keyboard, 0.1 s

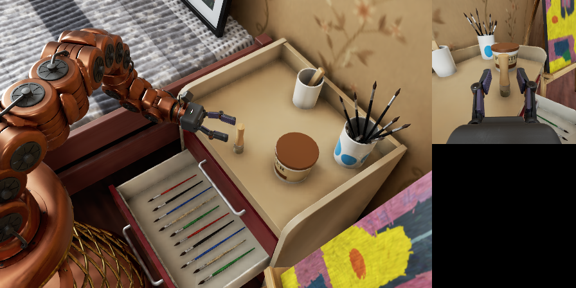R 44 947 698, 93 0 -36, -36 0 -93, 51. Camera 1369, 1 83 56, 100 -1 0

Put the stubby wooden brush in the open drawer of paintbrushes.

> d10 f3 s3
